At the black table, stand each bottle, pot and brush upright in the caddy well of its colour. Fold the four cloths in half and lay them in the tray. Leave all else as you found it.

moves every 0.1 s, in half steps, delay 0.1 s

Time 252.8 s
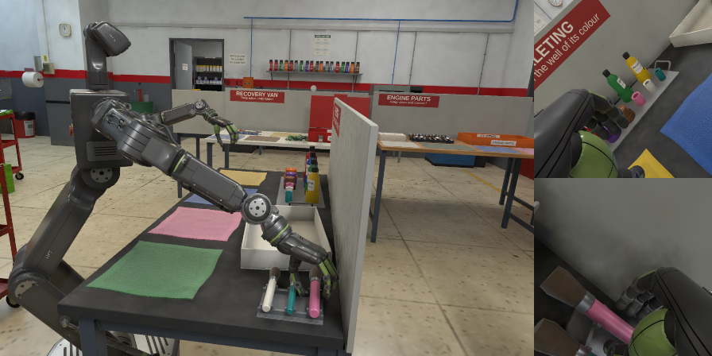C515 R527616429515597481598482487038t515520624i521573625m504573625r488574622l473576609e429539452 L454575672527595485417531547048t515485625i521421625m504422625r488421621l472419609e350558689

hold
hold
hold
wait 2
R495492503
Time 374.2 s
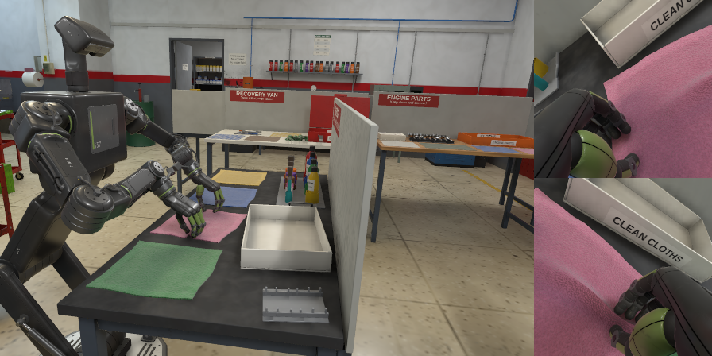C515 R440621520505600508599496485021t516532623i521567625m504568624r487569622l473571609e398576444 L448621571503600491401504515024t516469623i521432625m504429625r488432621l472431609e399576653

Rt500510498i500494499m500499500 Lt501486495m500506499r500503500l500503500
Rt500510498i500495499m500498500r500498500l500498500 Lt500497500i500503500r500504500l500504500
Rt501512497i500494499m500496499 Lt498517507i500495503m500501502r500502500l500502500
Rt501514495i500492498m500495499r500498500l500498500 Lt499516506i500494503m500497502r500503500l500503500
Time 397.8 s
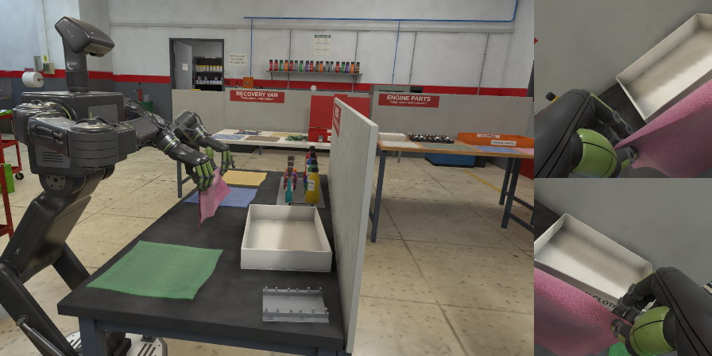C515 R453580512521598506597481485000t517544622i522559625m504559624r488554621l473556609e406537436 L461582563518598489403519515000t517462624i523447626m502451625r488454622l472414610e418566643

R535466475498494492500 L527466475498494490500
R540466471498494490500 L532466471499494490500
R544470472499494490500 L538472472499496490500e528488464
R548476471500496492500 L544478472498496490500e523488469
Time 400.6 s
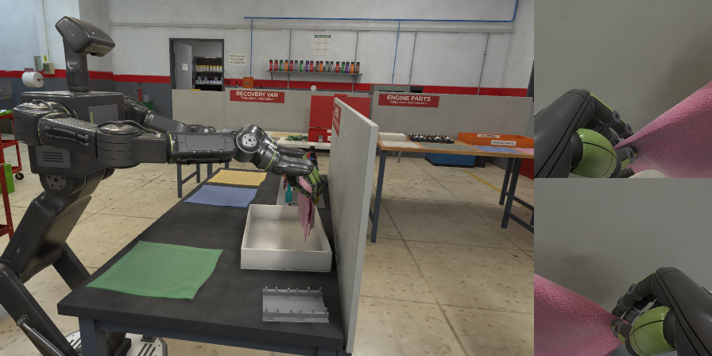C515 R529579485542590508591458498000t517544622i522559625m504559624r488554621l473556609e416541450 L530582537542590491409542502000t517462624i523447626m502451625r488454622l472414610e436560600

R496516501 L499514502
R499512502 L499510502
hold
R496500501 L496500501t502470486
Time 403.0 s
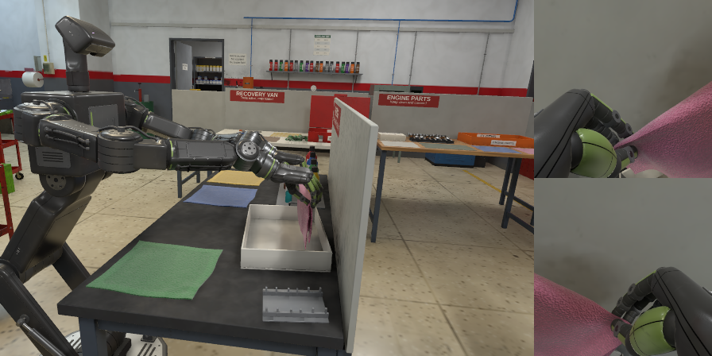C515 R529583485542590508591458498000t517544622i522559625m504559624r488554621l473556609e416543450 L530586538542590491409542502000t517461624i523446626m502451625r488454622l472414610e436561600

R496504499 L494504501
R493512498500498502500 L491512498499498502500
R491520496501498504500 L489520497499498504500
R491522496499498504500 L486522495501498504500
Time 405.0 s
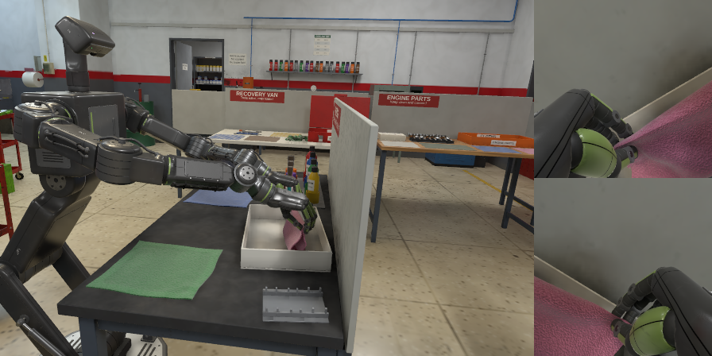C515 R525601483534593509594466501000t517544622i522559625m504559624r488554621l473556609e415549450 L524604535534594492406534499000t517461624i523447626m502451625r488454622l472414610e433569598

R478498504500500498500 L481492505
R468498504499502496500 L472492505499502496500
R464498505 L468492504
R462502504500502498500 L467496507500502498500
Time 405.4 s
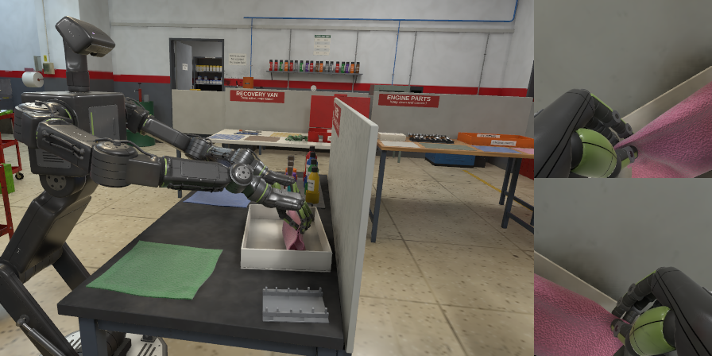C515 R521601484536593509593464501000t517544622i522559625m504559624r488554621l473556609e413550446 L521604536536593492407536499000t517461624i523447626m502451625r488454622l472414610e432570601

R464506505500502498500 L468500504500502498500
R466510505500502498500 L470506506501502498500
R468512504 L472512505
R474510503500502500500 L476510504500502500500e495506514
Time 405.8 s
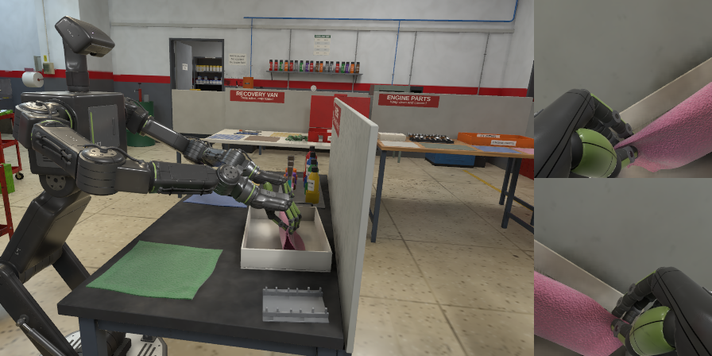C515 R514602484537592508593463499000t517544622i522559625m504559624r488554621l473556609e408553441 L514604536537592491407538501000t517461624i523447626m502451625r488454622l472414610e430573605

R476510504 L478508504e497504511
R480506503 L482506503e496504507
R484504502 L486506503
hold
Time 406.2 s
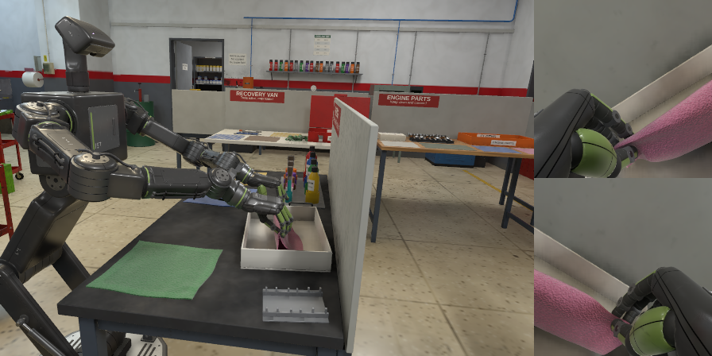C515 R509605485537592508593463498000t517544622i522559625m504559624r488554621l473556609e405556438 L510606537537592491407538502000t517461624i523447626m502451625r488454622l472414610e429575608

L496500501500502500500
hold
R499498502
L499496502
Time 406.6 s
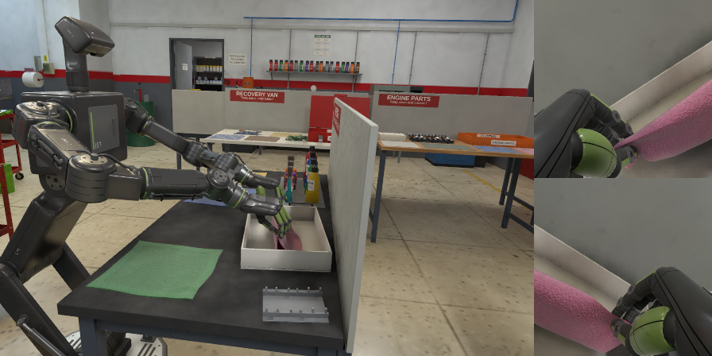C515 R508605485537592508593463499000t517544622i522559625m504559624r488554621l473556609e405556438 L509607537537592491407537502000t517461624i523447626m502451625r488454622l472414610e428575609

R496498501
R492502502500500502500 L492500502499500502500
R486508502501500504500 L486504502499500504500
R480512503500500506500 L480510503500500506500
R478514502500500508500 L478512504500500508500
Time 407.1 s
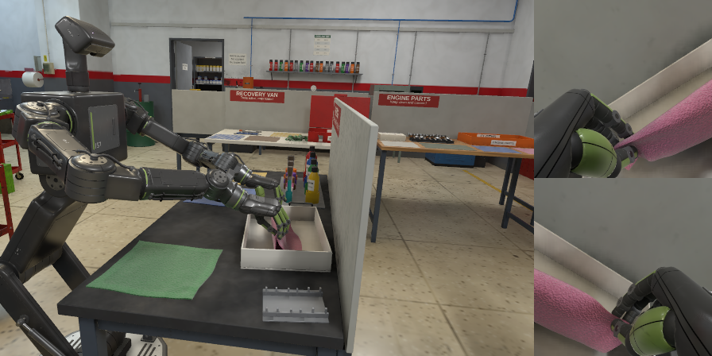C515 R507606485536593508593464498000t517544622i522559625m504559624r488554621l473556609e404556437 L508608537536593490407536502000t517461624i523447626m502451625r488454622l472414610e428576609

R480514503500500508500 L478514504501500510500
R484516502501500510500 L484514502501500510500
R488518503501500510500 L488516503501500510500
R493516504501500510500 L493514504501500510500
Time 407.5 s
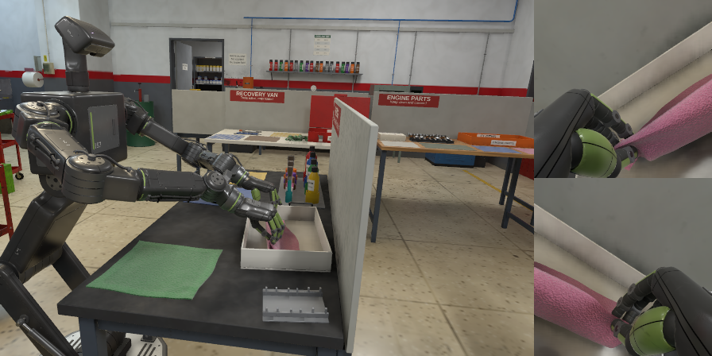C515 R503610485530595509595470498000t517544622i522559625m504559624r488554621l473556609e404556437 L504611537529595491404529502000t517462624i523447626m502451625r488454622l472414610e427577610

R495514503498500509500 L495514503500500508500
R494510501500500508500 L497510503500500506500
R494510501500500506500 L496510501500500506500
R496506501499500504500 L496506501501500506500
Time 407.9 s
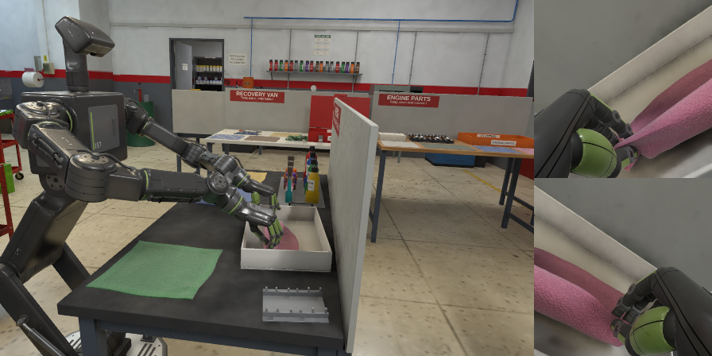C515 R501614485523597508597477498000t517544622i522559625m504559624r488554621l473556609e405555438 L502615537523597491403523502000t517462624i523447626m502451625r488454622l472414610e427577609

R497502503
R499500502
L499498502
hold
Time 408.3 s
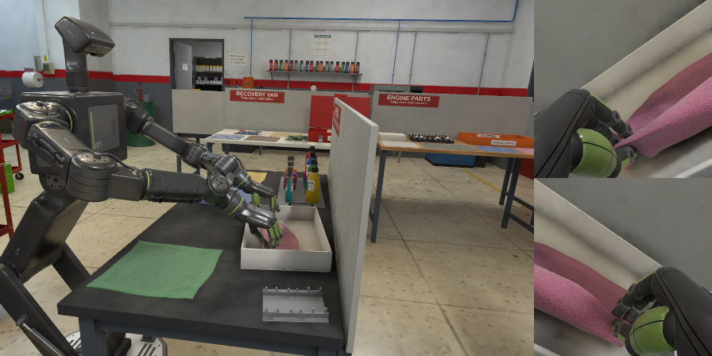C515 R501615485521597508598479498000t517544622i522559625m504559624r488554621l473556609e405555438 L502616537520598491402521502000t517462624i523447626m502451625r488454622l472414610e427577609

hold
Rt500514493i499489495m500496498r500503501l499503500 Lt501478490i497512494m502504497r499496500l500503500
Rt499497500i499500499m500504500r500509501l500507500 Lt499497497i498495499m501491500r499487501l500509500
Rt498482502i499509500m500509501r500510500l500510500 Lt498512500i499487500m501481501r499481501l500512500
Rt498479503i500511500m500510501l500509500 Lt498516501i499485500m501482500r500482500l500508500
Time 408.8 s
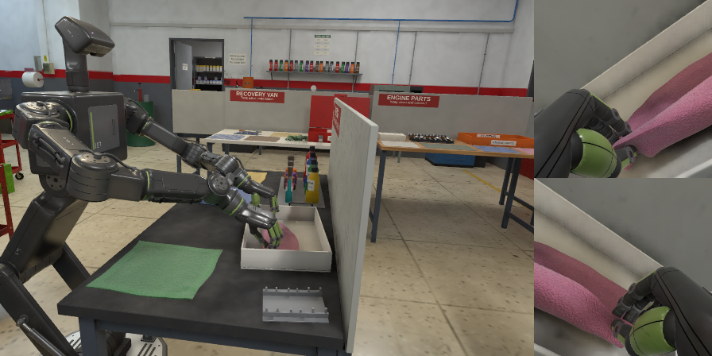C515 R501615485521597508598479498002t517543622i521559625m504561624r488559622l472560609e405556438 L502616537520598491402521502000t517461623i522443626m503447625r487446622l472420610e427577609

Rt498481503m500507501r500509500l501508500 Lt498517502i499487500m501487500l500506499
Rt499492501i500504500l500507500 Lt499507500i499494499r501494499
Rt500499500 Lt500502500i500499500
Lt500499500i500501500
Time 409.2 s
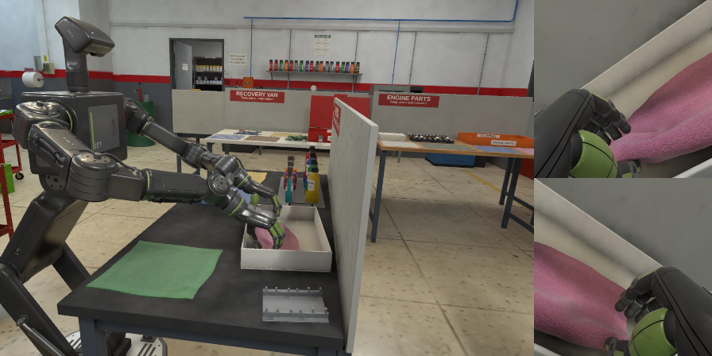C515 R501615485521597508598479498031t515524624i521570625m504570625r488570622l473571609e405556438 L502616537520598491402521502031t515476624i521430625m504431625r488431622l472428609e427577609

hold
hold
R496488501 L498490500
R496476501 L498480500
R499466502 L498468500
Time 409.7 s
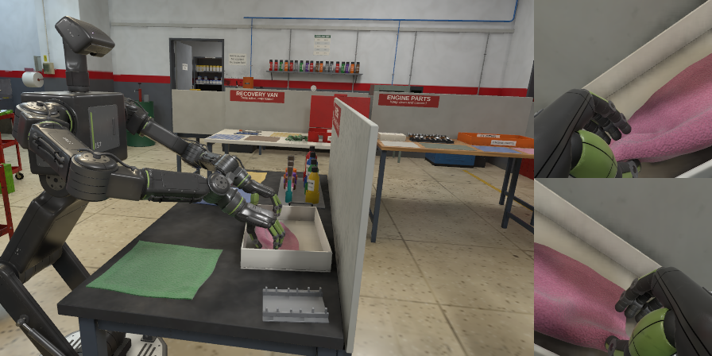C515 R501614485521597508598479498030t515524624i521569625m504570625r488570622l472572609e405555438 L502615537520598491402521502030t515476624i521431625m504430625r488431622l472428609e427577609

R499460502 L497464503
R494452501e502470493 L497458503
R488450503500500502500 L494452501
R480452503 L486450502e510478508
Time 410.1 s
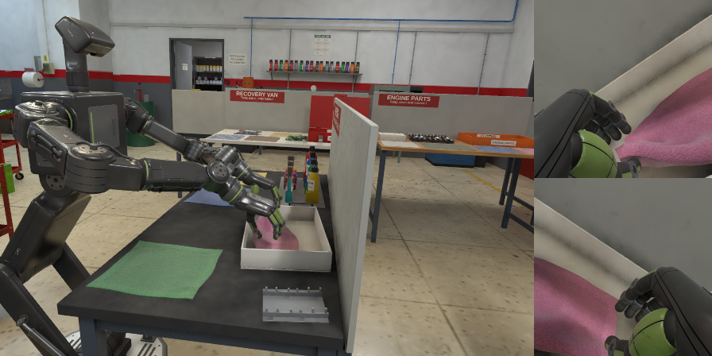C515 R500604485521597508598479498030t515524624i521569625m504570625r488570622l472572609e405549436 L502605537521597491402521502030t515476624i521431625m504430625r488431622l472428609e429573609

R466458503500502502500 L474456503500502502500
R451466502501504504500 L462462504501504504500
R441476505499504504500 L450472505499504504500
R439482505499504504500 L445478504499504504500
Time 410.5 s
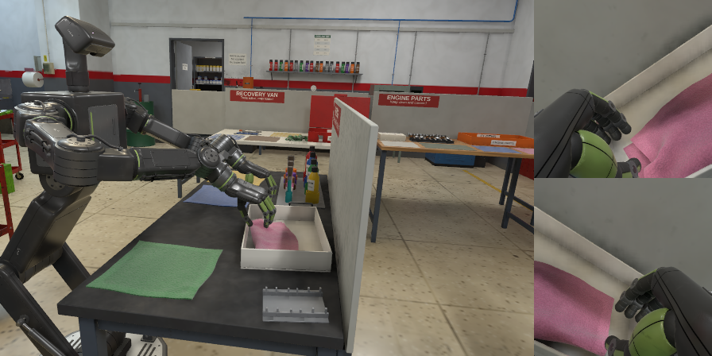C515 R493598485519598508598481496030t515524624i521569625m504570625r488570622l472572609e402546432 L496598538519598491402519504030t515476624i521431625m504430625r488431622l472428609e430571612

R439484505499504504500 L445484504501506504500
R443486504501504504500 L450484505501506504500
R449488503501504504500 L453486504501504504500
R455488503499504504500 L460488504501504504500
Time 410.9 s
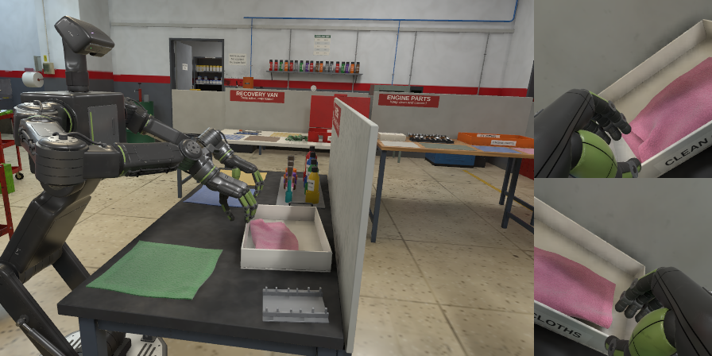C515 R480594486517598508598483493030t515524624i521569625m504570625r488570622l472572609e397544427 L485595538516598490402517507030t515476624i521431625m504430625r488431622l472428609e429572615

R460488504 L464490503
R466490505500502502500 L470490504499502502500e500496508
R472492503500502502500 L474492503499502502500
R478494504500502502500 L480492501500502502500
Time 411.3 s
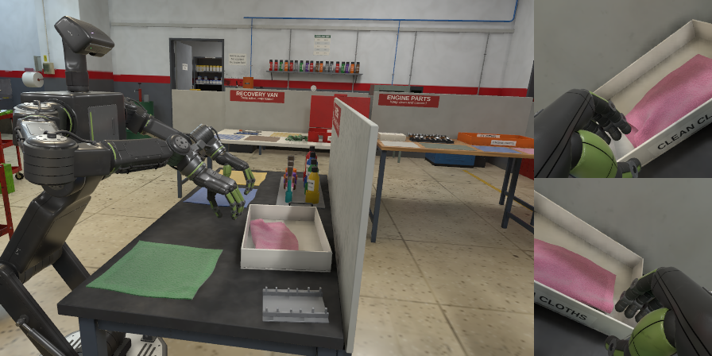C515 R472593486516598507598485490030t515524624i521569625m504570625r488570622l472572609e393544424 L478593538514598490402515509030t515476624i521431625m504430625r488431622l472428609e428572617

R484496502 L486494502
R490496501 L492496502
hold
hold
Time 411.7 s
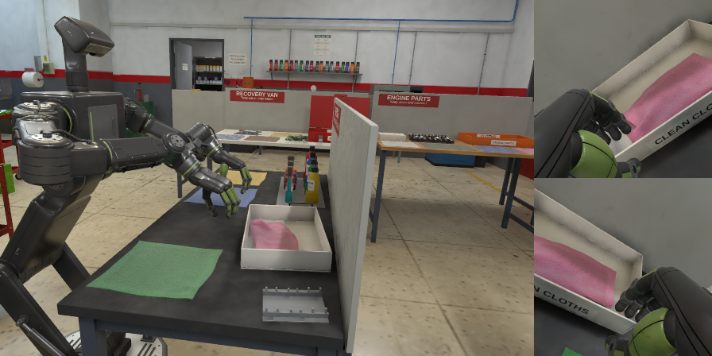C515 R470592486515599507598485490030t515524624i521569625m504570625r488570622l472572609e392543423 L475592538513599490402514510030t515476624i521431625m504430625r488431622l472428609e428572618

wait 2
R499498502 B500499500
B500492500
B500480499
B501466498
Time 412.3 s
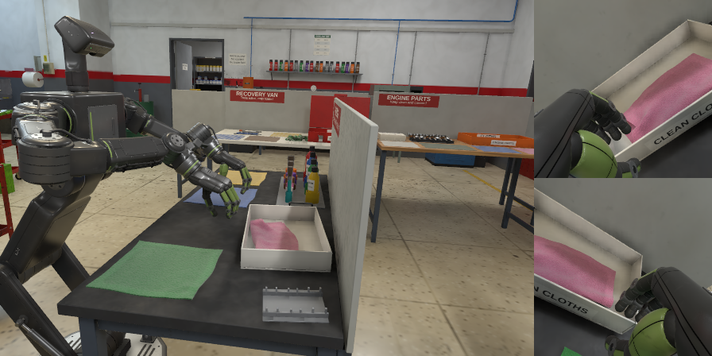C515 R470592485515599507598486490030t515524624i521569625m504570625r488570622l472572609e391543422 L475592537513599490402514510030t515476624i521431625m504430625r488431622l472428609e428572616

B501455498
B501450498
B500450498
B500457498
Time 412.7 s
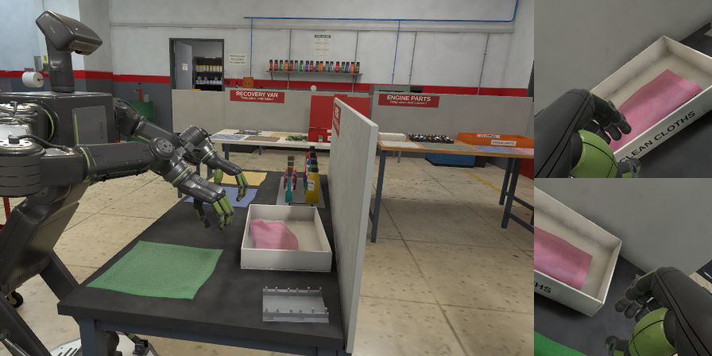C515 R467592463515599507598486489030t515524624i521569625m504570625r488570622l472572609e388543404 L473592515513599490402514511030t515476624i521431625m504430625r488431622l472428609e427572598

B500467498
R499496513498500500500 B501481499
hold
hold
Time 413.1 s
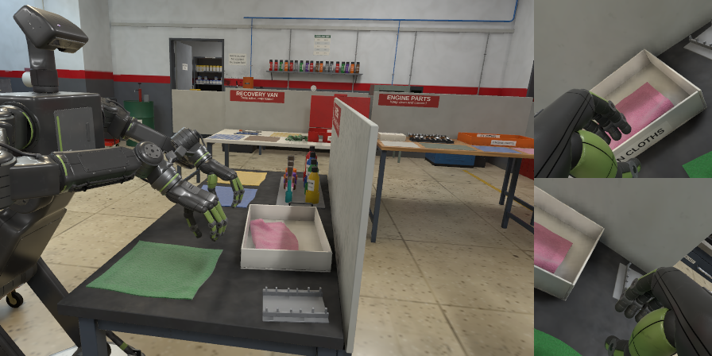C515 R465592451515599507598486489030t515524624i521569625m504570625r488570622l472572609e387543390 L471592502513599490402514511030t515476624i521431625m504430625r488431622l472428609e425572584

hold
hold
hold
hold
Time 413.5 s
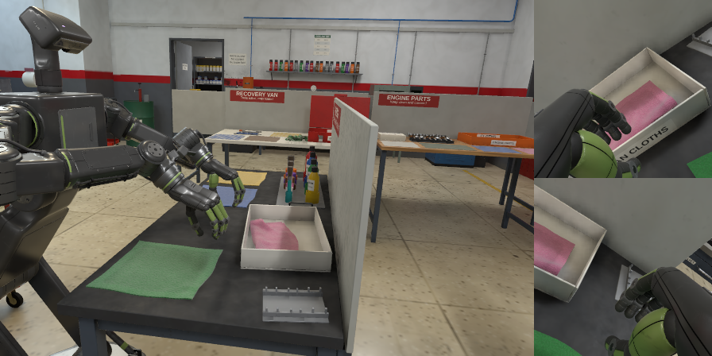C515 R466592452515599507598486489030t515524624i521569625m504570625r488570622l472572609e387543390 L471592504513599490402514511030t515476624i521431625m504430625r488431622l472428609e425572584

hold
L499498502
hold
hold
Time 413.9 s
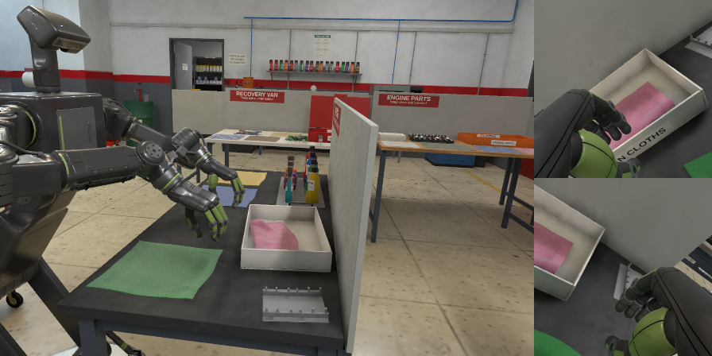C515 R465592451515599507598486489030t515524624i521569625m504570625r488570622l472572609e387543389 L471592503513599490402514511030t515476624i521431625m504430625r488431622l472428609e425572583

R489500499t500490500i500509500m500509500r500510500l500510500 L489500499t500509500i500491500m500491500r500490500l501490500
R478504495500500502500t500478500i500521500m500519500r500516500l500518500 L480504495500500502500t500521500i500479500m500485500r500483501l500482500
R467506492t500470500i500529500m500527500r500524500l499524496 L471506491500502502500t500529500i500471500m500477501r500472500l500476497
R463506491500502502500m500522500l501517495 L465508491500502502500t500523500m500481501l500483496
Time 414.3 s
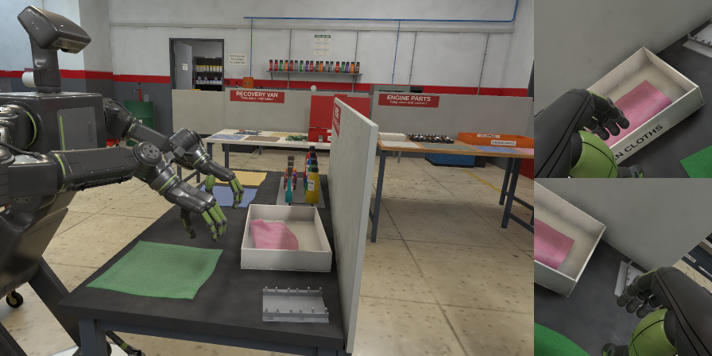C515 R463593451514599507598487489057t515511625i521583626m504582626r488581622l472586610e385543389 L469593503512599490402513511055t515488625i521417626m504420626r488418622l472415609e425572583

R461508492501502504500r500515499l501509496 L461508492501502504500i500488499m500484499r500485499
R461510492499502504500i500503500r500508499l500506497 L463508491m500491499l500495498
R461510492l499505498 L465510491499502504500
R460510490501502504500l499504498 L462510489
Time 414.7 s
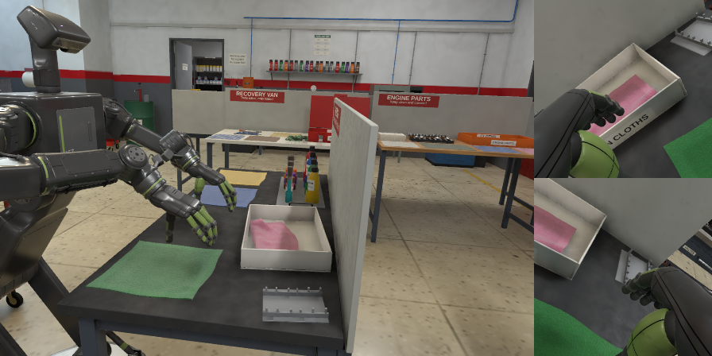C515 R454595448512599507599489487092t515493624i521600625m504600626r488600622l473596606e380544385 L461595500510599490401511513091t515506625i521400625m504401626r488399622l472401605e424575581

R461508492 L462508489501500504500
R461508492501500504500 L462508489501502504500
R461510492499500504500 L463508491
R461510492499502504500 L463510491501502504500
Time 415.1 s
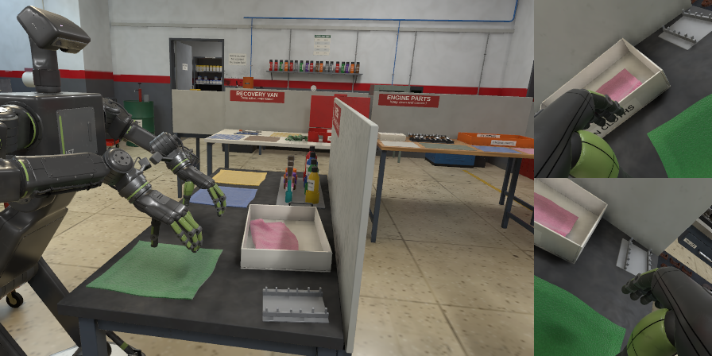C515 R445598446509599508599492487092t515493624i521600626m504600626r488600621l473598606e372544382 L452598497507599490401508514092t515507625i521400625m504400626r488399622l472400605e423578578

R461508492 L463510491e499506488
R460508490500502502500 L463508491499500504500
R461508492501500504500 L463508491
R461508493501500504500 L462508489501502504500
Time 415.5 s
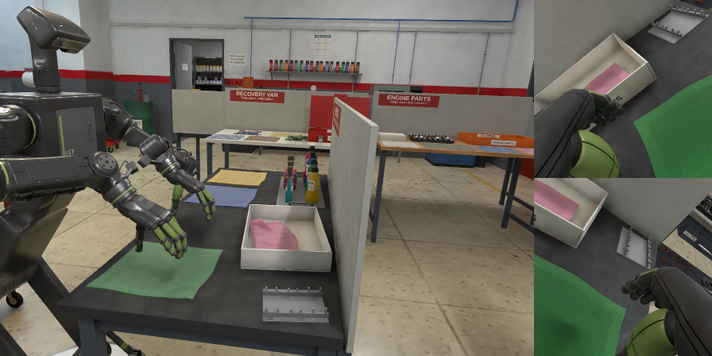C515 R438600443508599508599493485092t515493624i521600626m504600626r488600621l473598606e367544380 L445600495505599490401506514092t515507625i521400625m504400626r488399622l472400605e422580576

R465508492501502504500 L467508492
R469506493 L471506493500502502500
R476504496499500502500 L478504495
R483502498 L485502498
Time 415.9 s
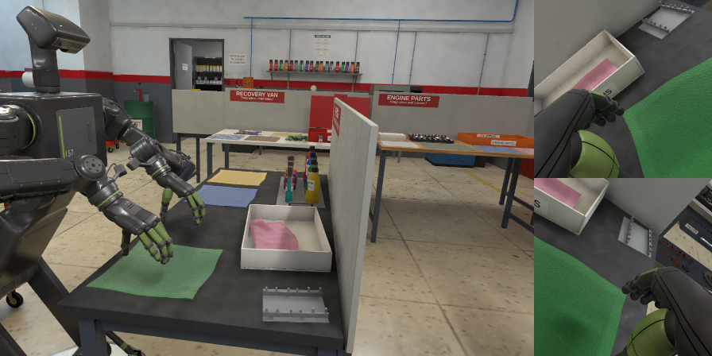C515 R430602441505600508599496485092t515493624i521600626m504600626r488600621l473598606e360543378 L438602492503600491401504515092t515507625i521400625m504400626r488399622l472400605e421582572

R490500501 L492502500500500502500
hold
hold
hold
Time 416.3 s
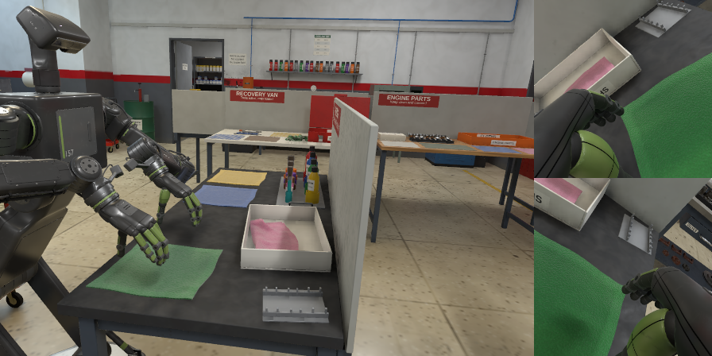C515 R429602441505600508599496485092t515493624i521600626m504600626r488600621l473598606e359543378 L437602492502600491401503515092t515507625i521400625m504400626r488399622l472400605e421583572

hold
hold
R500498502
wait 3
R499508502 L497508503
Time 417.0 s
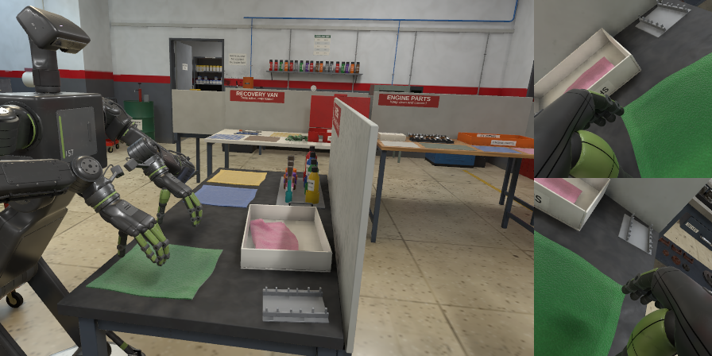C515 R429602441505600508599496485092t515493624i521600626m504600626r488600621l473598606e359543378 L437602492502600491401503516092t515507625i521400625m504400626r488399622l472400605e421583572

R497518503 L497520503
R497530503 L497532503
R498538500 L499538502498500500500
R498544500 L497544503e487512516
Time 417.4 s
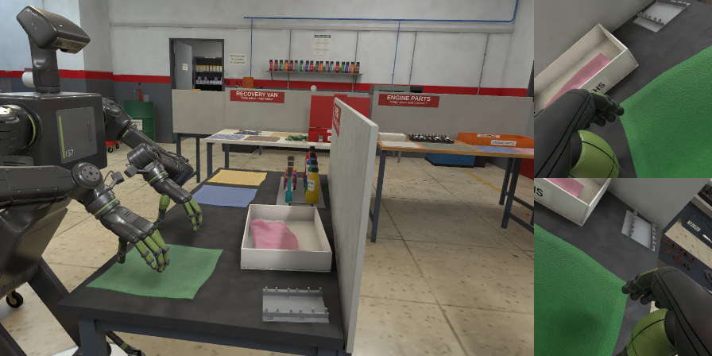C515 R429607441505600508599496485092t515493624i521600626m504600626r488600621l473598606e359545378 L437607492502600491401503515092t515507625i521400625m504400626r488399622l472400605e419585573

R497544503 L497544503
R497538503 L499538502500500502500
R496530501 L499530502
R498522500500502498500 L499522502
